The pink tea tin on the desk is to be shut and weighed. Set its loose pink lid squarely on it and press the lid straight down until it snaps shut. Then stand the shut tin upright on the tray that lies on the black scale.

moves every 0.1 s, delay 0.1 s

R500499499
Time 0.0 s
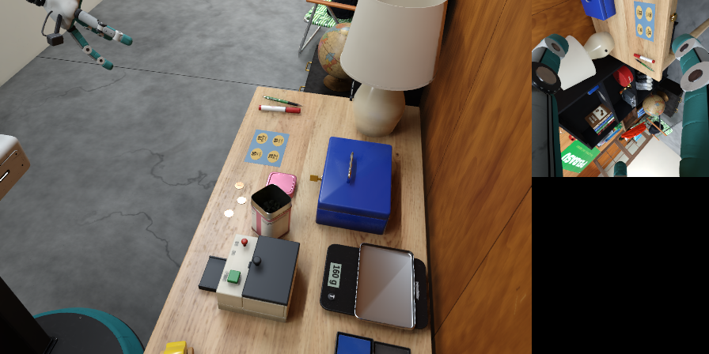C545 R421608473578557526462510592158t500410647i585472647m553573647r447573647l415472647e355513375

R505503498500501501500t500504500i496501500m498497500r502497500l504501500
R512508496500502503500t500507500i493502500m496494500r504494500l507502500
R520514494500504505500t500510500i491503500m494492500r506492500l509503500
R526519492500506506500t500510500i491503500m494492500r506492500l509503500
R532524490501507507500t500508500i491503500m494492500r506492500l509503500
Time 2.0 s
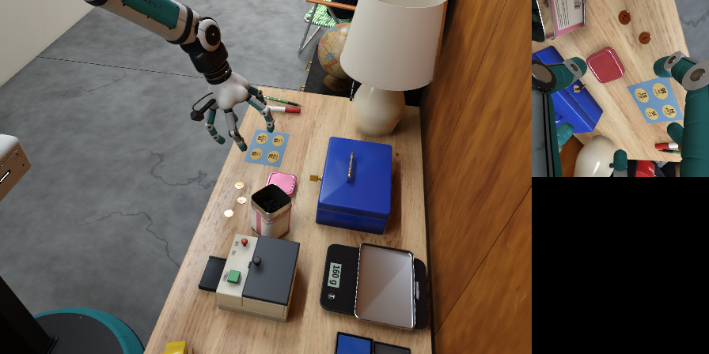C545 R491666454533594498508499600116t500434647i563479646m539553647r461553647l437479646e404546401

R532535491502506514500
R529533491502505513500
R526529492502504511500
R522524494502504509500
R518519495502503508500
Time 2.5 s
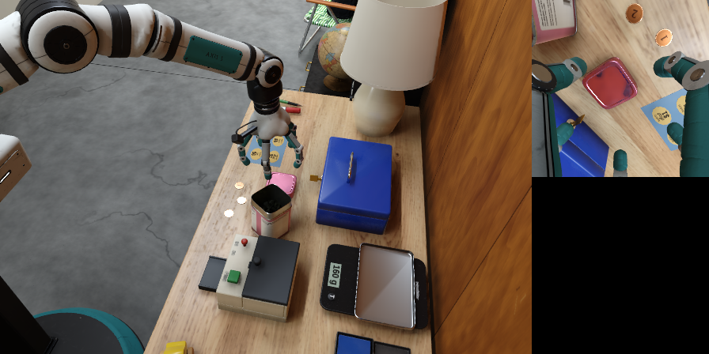C545 R507684450508600498518500598116t500434647i563479646m539553647r461553647l437479646e422575401

R513514496501502506500
R508509496501502504500
R503503498
R499500499
hold
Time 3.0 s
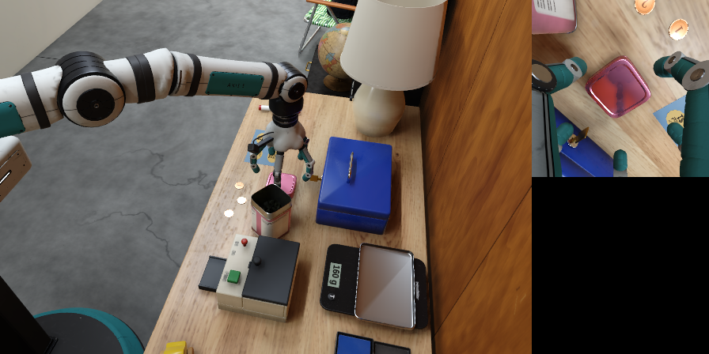C545 R512690448499600500522500598116t500434647i563479646m539553647r461553647l437479646e427600399

R498499499
R499500499t500503500i498501500m499499500r501499500l502501500
R498505498t500506500i495502500m497496500r503496500l505502500
R497512498i495502500l505502500
R497519498i495502500m497496500r503496500l505502500
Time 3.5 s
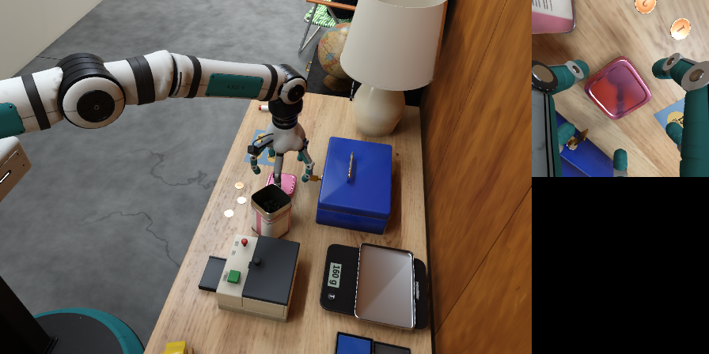C545 R512692448500600500522500598110t500438647i560481646m537551647r463551647l440481646e427600399

R498521498i495502500m497496500r503496500l505502500
R498519498m497496500r503496500
R498514499t500503500e493542496
R496510498t500501500i498500500l502500500e494537497
R496507498t500506499i490503499m495493499r505493499l510503499e496516498
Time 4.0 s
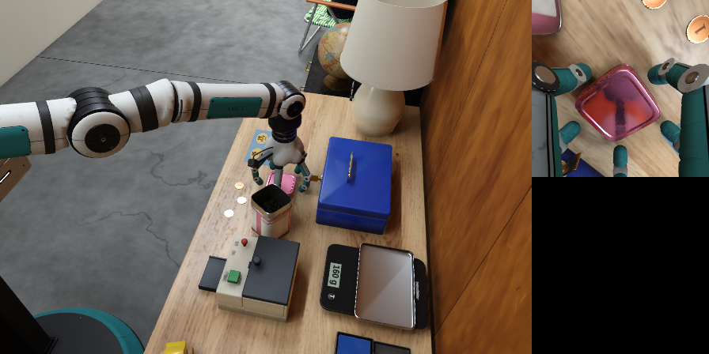C545 R512703448500600500522500598100t500441647i554483646m534546647r466546647l445483646e426616398

R497503498t500501500i499500500m500499500r500499500l501500500
Rt500503500i498501500m498498500r502498500l502501500
Rt500500501i504499500m502503500r498503500l496499500
Rt500502500i498501500m499498500r501498500l502501500
Rt500505500i495501500m497496500r503496500l505501500
Ri495501500m497496500r503496500l505501500
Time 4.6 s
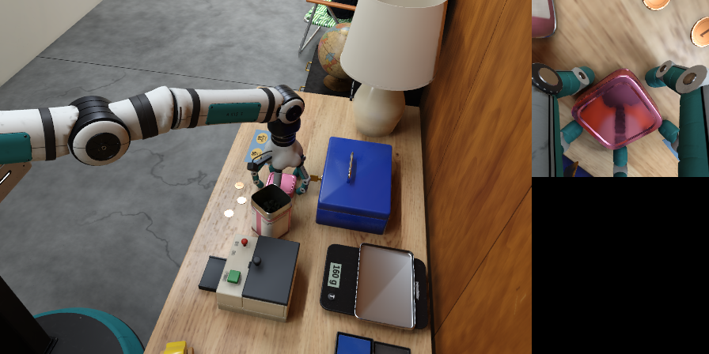C545 R512704448500600500522500598090t500446647i549484646m531542647r469542647l451484646e425620397

Rt500505500i495501500m497496500r503496500l505501500
Rt500501500i500500501m499500500r501500500l500500501
Rt500511498i485505497m491487497r509487497l515505497
Rt500521494i472509491m482476491r517476491l528509491
Rt500528491i463512485m478469485r522469485l537512485
R497497499m479470486r521470486
R499490499500501500500i465510486m480470486l535511486e501485501
R499482499e504464504
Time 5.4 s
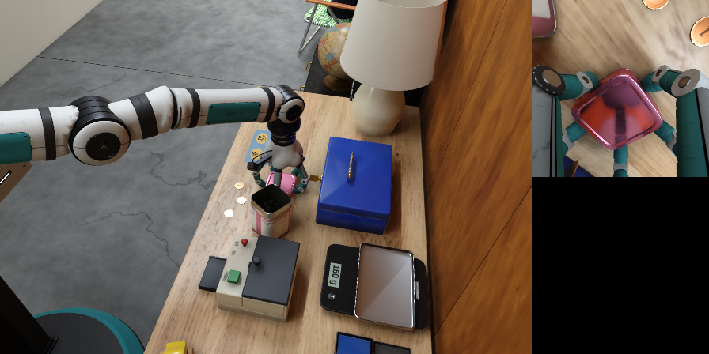C545 R512703448500600500522500598081t500450646i545486646m527539646r473539646l454486646e426618398

R498471499500502500500l535510486
R497463499500503500500
R497453499500504500500
R497447497500505500500
R497446491500507500500m481469487r519470487
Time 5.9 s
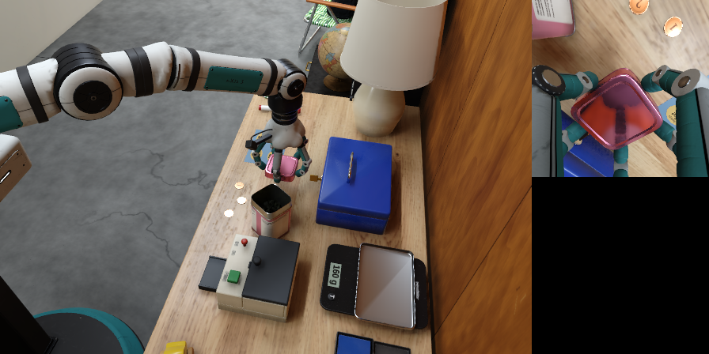C545 R512685448500600500527500596081t500450646i545486646m527539646r473539646l454486646e427596399

R496452483500510500500
R494467473500514500500
R492483464500517500500
R491494460500518501500
R492497460500518501500
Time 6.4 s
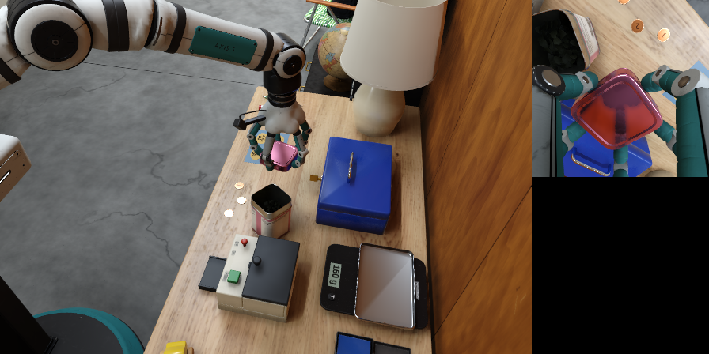C545 R509668435500600500550499587080t500450646i545486646m527539646r473539646l454486646e424569393

R492499462500517500500
R492499464499516500500
R493500468499514500500
R495501475500511500500i465509486m482469487r518469487l536509486
R496503482500508500500
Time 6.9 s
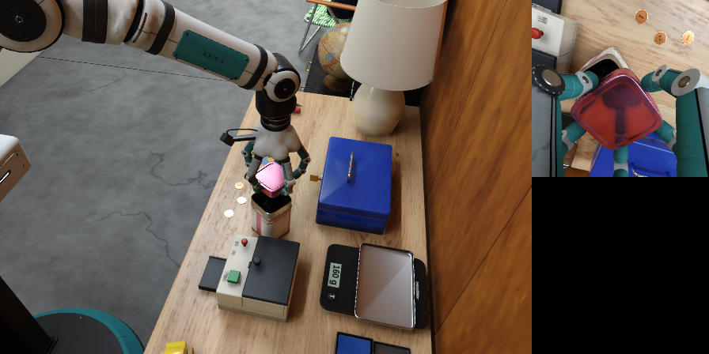C545 R506668416500600500573500568080t500450646i545486646m527539646r473539646l454486646e423557384

R497504489
R498502494500502500500
hold
hold
hold
hold
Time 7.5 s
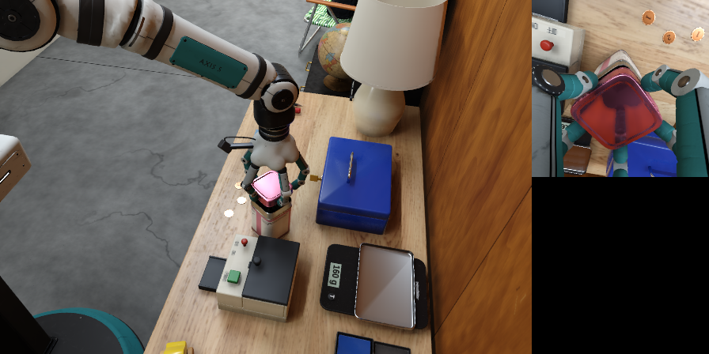C545 R505670412500600500577500564080t500450646i545485646m527538646r473538646l454485646e422555381

hold
Ri464509486m483469487r517470487
R498498499
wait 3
R499501500498500500500
R499503501496500500500
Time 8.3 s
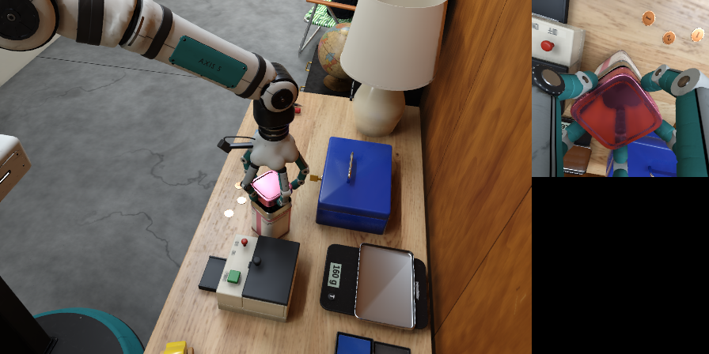C545 R505670412500600500577500564080t500449646i545485646m527538646r473538646l454485646e422555381

R499506503494500500500
R500507503493500499500
R499507503494500499500
R500505502495500500500
R499506500m484469487l536510485
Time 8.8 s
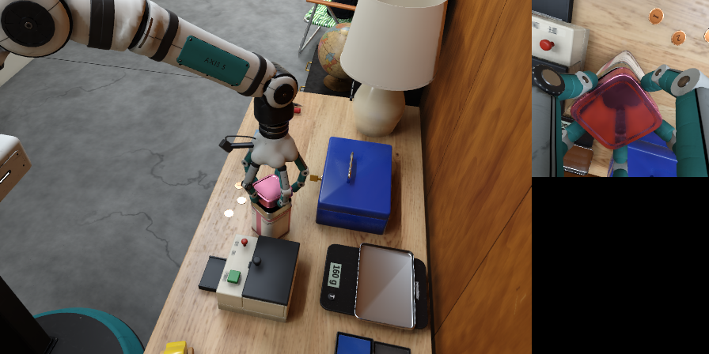C545 R505674414500599489577507563080t500449646i545485646m527538646r473538646l454485646e423560385

R499505499499500500500
R498503497
R498501495
R498501495503500500500i464510485r516470487
R499502496507500499500
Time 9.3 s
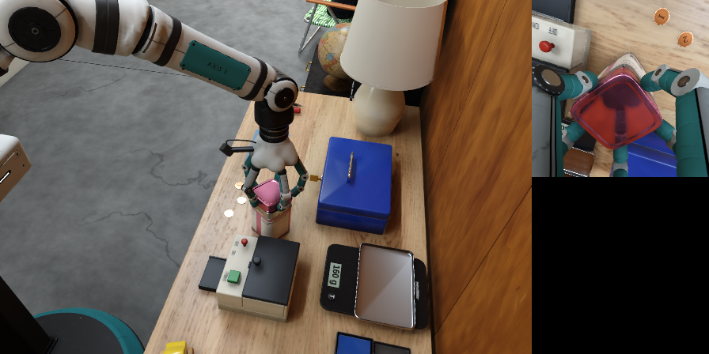C545 R505676413500599488577508563080t500449646i545485646m528538646r473538646l454485646e424562386

R499504497509500499500
R499504498508500499500
R499505499
R499506500
R499507500
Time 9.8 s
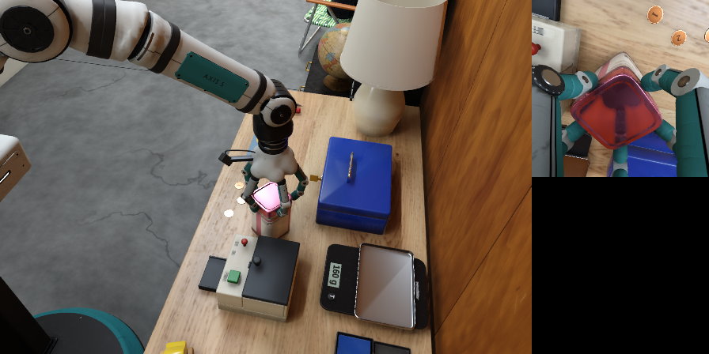C545 R505679412501600499577500564080t500449646i545485646m528538646r473538646l454485646e425560382

R499506499m485470488r515470488l536509485
R499509499
R498511499
R498511499i465512486m479471486r521471486l535512486
hold
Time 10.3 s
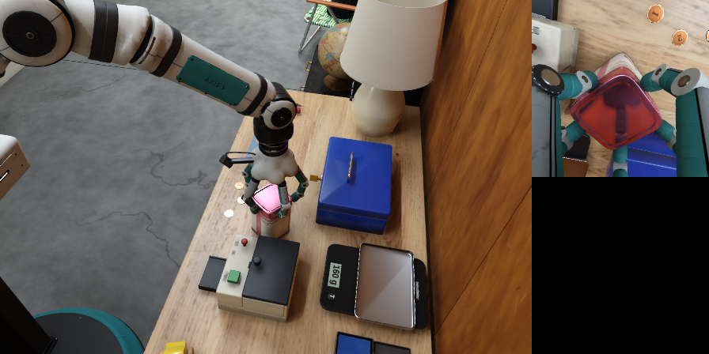C545 R506680412501600499577500564080t500449646i545485646m528538646r472538646l454485646e425562383

hold
R498504499t500514497i482506495m489484495r511484495l519506495
R498499499t500499500i499500500m500499500r500499500l501500500
R498498499i500499500m501500500r499500500l500499500
R498499499501500499500
R498499498503500497500t500500499i500501500m501500500r500500499l501500500
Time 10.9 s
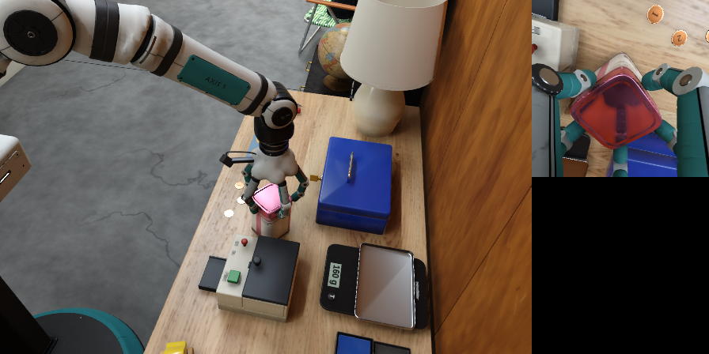C545 R506680412501600499577500564084t500447646i547484646m528539646r471540646l452484646e425561382

R497500497506500495500t500499500i501500500r500501500l500501500
R496501496509500493500t500496500i504499500m503503500r497504500l496499500
R496502497512500490500t500491500i510496500m507509500r493509500l490497500
R496502498513500488500t500490500i512496500m510513500r491511500l487496500
R497502497513500488500l491497500
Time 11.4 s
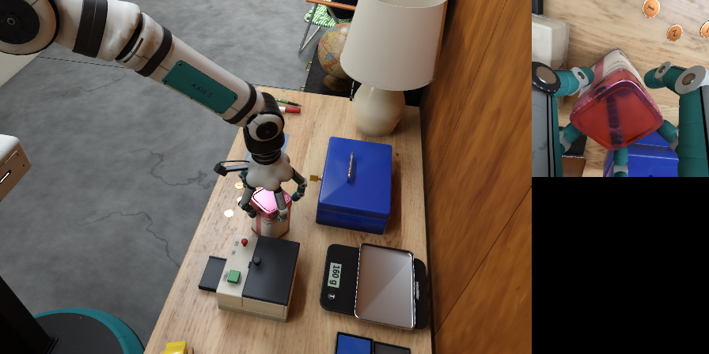C545 R505681412511599512576484563094t500442646i551483646m531543646r468544646l448483646e423554379

R497502497511500489500i505499500m503505500r497504500
R498502497509500491500m500501500
R498501498509500492500t500503501i498501501m499499501r501499501l501500501
R498501498508500493500t500506500i495502500m497496500r503496500l505501500
R498501498507500493500t500508500i495502500m495493500r504495500l508502500
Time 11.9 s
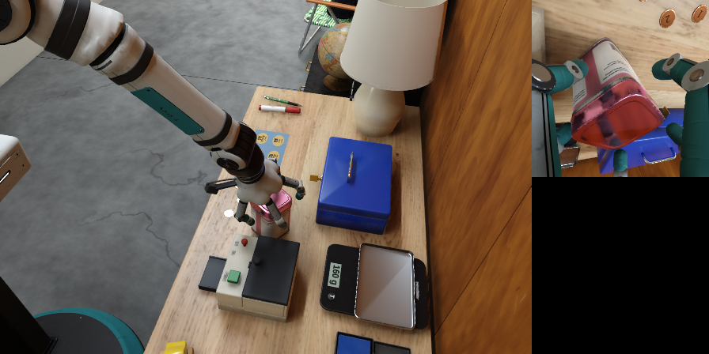C545 R505682412529591531571458557112t500436646i560481646m538553646r462552646l440481647e421549374

R497501498506500493500t500504500i495501500m494491500r503496500l504501500
R498501498505500494500t500505500i495501500m497496500r503496500l505502500
R499500499505500496500t500501500i499500500m500499500r500499500l501500500
R499500499503500497500t500503500i495502500m497496500r504495500l506502500
Rt500508499i488504498m492489498r508489498l512504498
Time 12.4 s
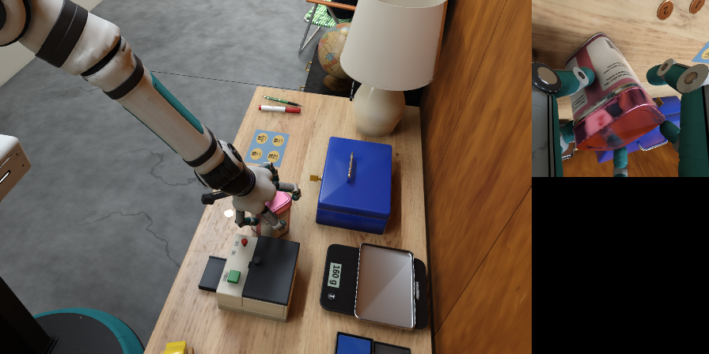C545 R504683411538583540566445552097t500445646i553483646m533546647r466547646l447483647e421549372

Rt500514498i481506497m488483496r512482497l519506496
Rt500514498r511484497
Rt500513498i493502499m492488498r508487498l506502499
Rt500515498i490503498m493487498r510485497l508503499
R499497498m495488498l509503498
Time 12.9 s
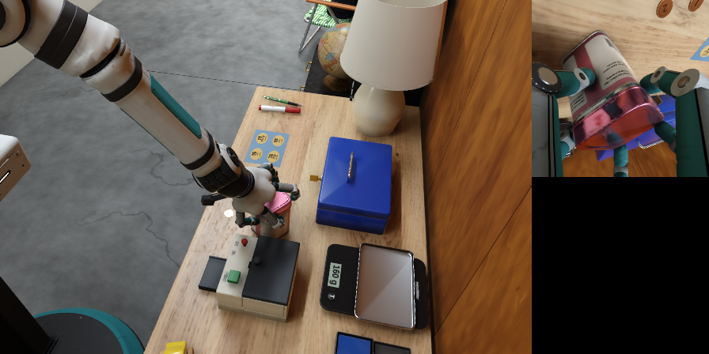C545 R504683411540582540565444551090t500445646i543486645m528541645r469544646l457486645e421549371

R501490498500501500500r509484497
R504480497500502500500l509502498
R505471495500503500500i490502497r503489498l510501497
R508464493500504499500
R511456491500506499500i489502497m497489498r502490498l511501497
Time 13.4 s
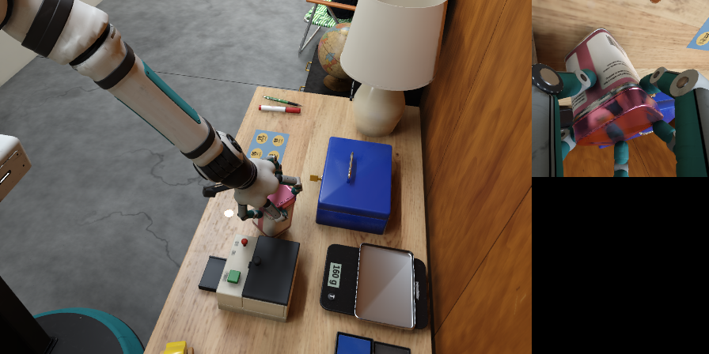C545 R507674409541583539567444549083t500447646i543486646m527539645r473539646l457487646e418545370

R518456487500508500500
R526464482500511500500m498489498r501490498l511500497
R533477477501513500500
R538487474501515500500i489501497m499489498l511500497
R540495473500516500500
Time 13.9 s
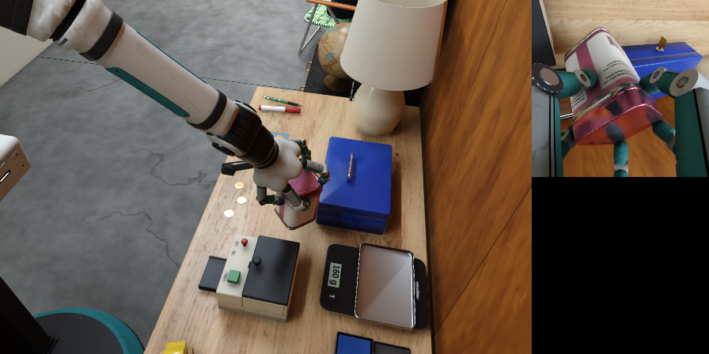C545 R523657399548582530576444533083t500447646i543486646m527539645r473539646l457486646e415540366

R541498473500517500500t500514497m500489499r500490499l512500497
R541498472500517499500
R540498472500516499500
R539500473500516499500i488502497m501489499r499490499l512499497
R539504473500515500500
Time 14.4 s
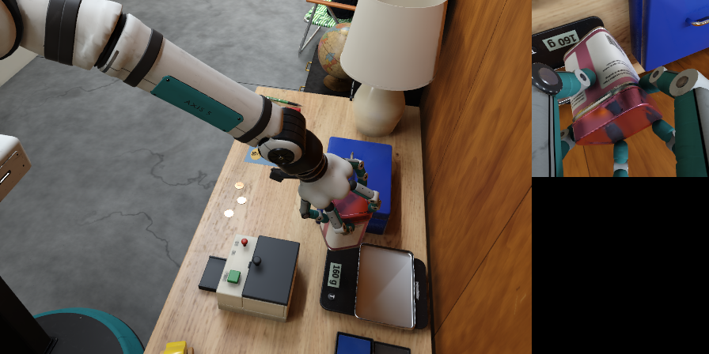C545 R544657385554583515582444512083t500446646i543485646m527538646r473539646l458486646e423549364

R537511475500513500500m502490498r498491498
R533519477500510499500
R526524481500506499500
R518524487500503499500m503490499r497491499
R511519492
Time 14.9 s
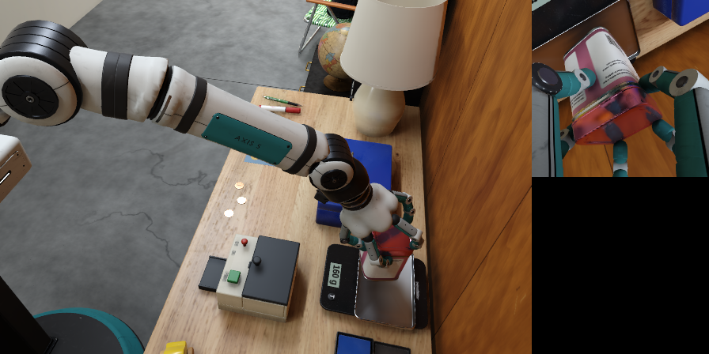C545 R562666373556583505583444497083t500446646i543485646m527538646r472538646l458485646e433569362

R507513494i487502496m504490499r497492499l513499497
R504507496
hold
hold
R498498499
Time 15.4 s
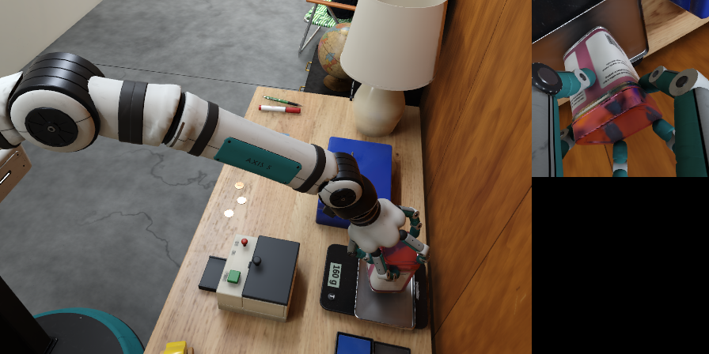C545 R565672371557582505583444496083t500446646i543485646m528538646r472538646l458485646e436579361

Ri487501496m504491499r496492499
R498499499
R498501500499500499500l514498496
R498502501498500498500
R498502501498500498500
R498502500
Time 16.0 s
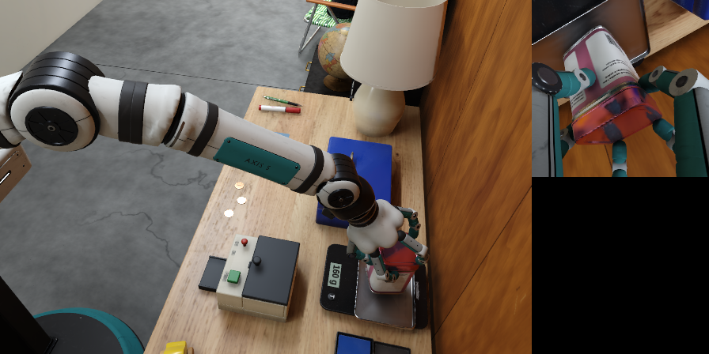C545 R565673371558582503582443497083t500446646i543484646m528537646r471538646l458484646e436579361

R498505500
R498506500t500514498i486500496m504492499l514499496
R498504499
R498501499
R498500499
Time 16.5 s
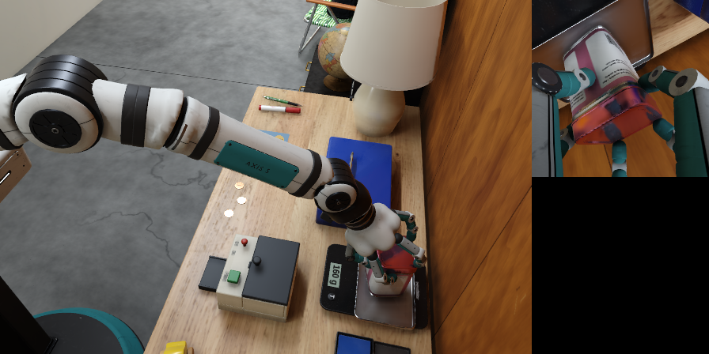C545 R565676371558581503581442498083t500446646i542484646m528537646r471538646l458484646e437580362

hold
hold
Rt500507499i493500498m501496499r498497499l507499498
Rt500499500i499500500m499500500r500499500l500500501
Ri501500500m500501500r499500500l499500500
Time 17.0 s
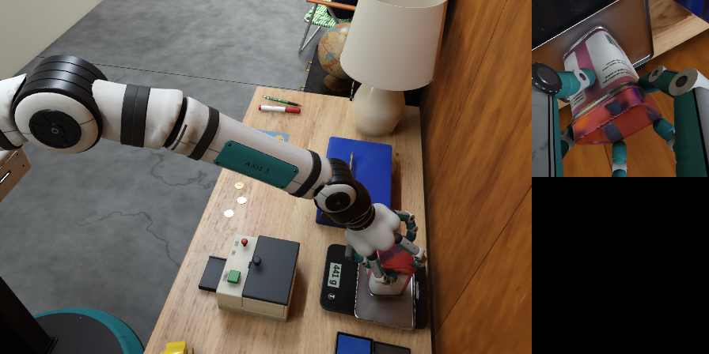C545 R565676371558581503581442498084t500445646i543484646m529538646r471538646l457485646e437581362

R499500499m501501500r499501500
Rt500499500i500499500l500499500
Ri501499500m502501500r498501500l499499500
Rt500495500i505498500m504504500r495504500l495498500
Rt500493500i512497500m507510500r492509501l489497500
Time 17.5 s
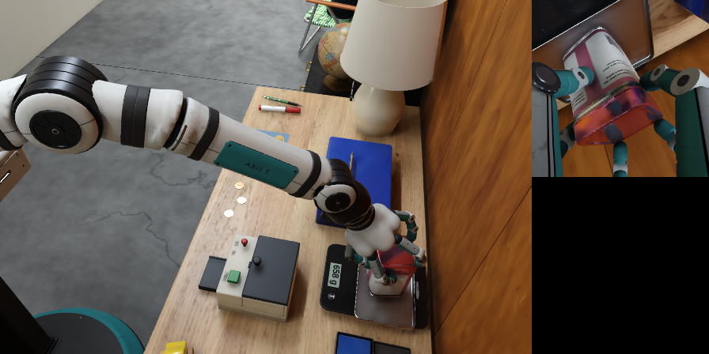C545 R565677371558581503581442498087t500444646i545484646m529539646r471540646l456484646e437581362

Rt500495500i512497500r492510501l490498500
Rt500499500i507499500m503505500l493499500
Rt500502500i502500500m500501500r500501500
Rr502499500l498500501
R497496499t500497501i504499501m502504501r500502500l494498501
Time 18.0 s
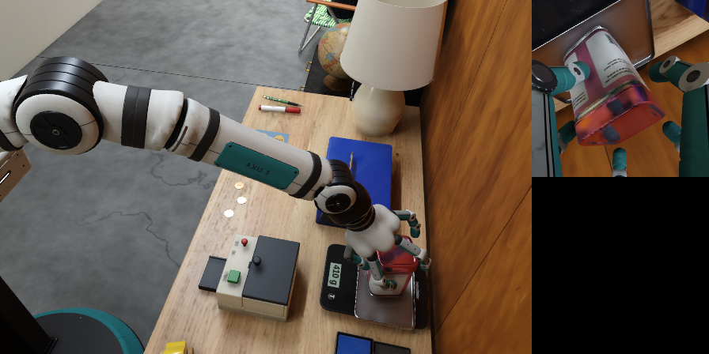C545 R565677371558581503581442498105t500439646i556481646m535548646r463549647l445482646e437581362

R494491499t500493500i508498500m504507500r497506500l491497500
R491484499t500490500i510497500m506509500r494508500l490497500
R488478499t500490500i511497500m507509500r493509500l489497500
R484471499t500492500i508498500m506507500r495507500l491497500
R481465499
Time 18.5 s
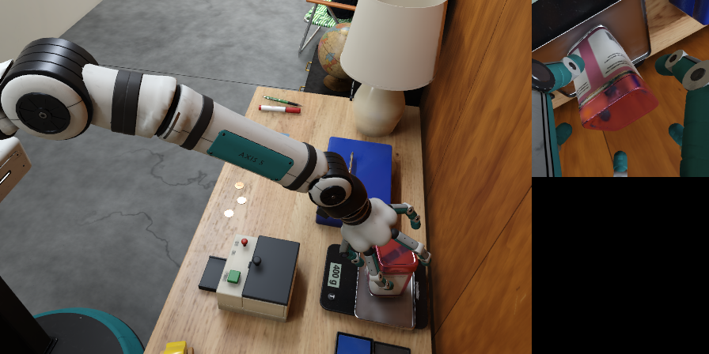C545 R562671371559581503581442498125t500429647i567478647m541557647r459557647l434478647e435573361

R479460499i502499500
R478460498
R480463498
R483469499
R487476499
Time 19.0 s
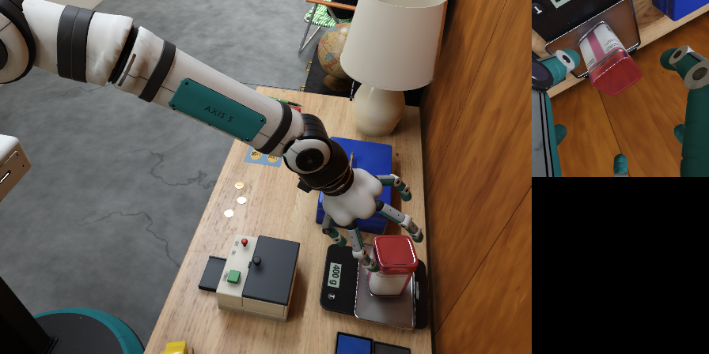C545 R552652371559581503581441498134t500425647i571477647m544561647r456561647l428476647e425552361

R490482499
R494489499
R496495499
hold
hold
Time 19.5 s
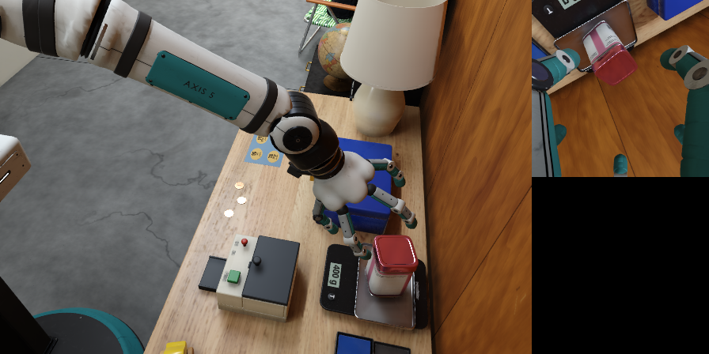C545 R547644371558581503581442498134t500425647i571477647m544561647r456561647l428476647e420546361

hold
hold
hold
hold
hold
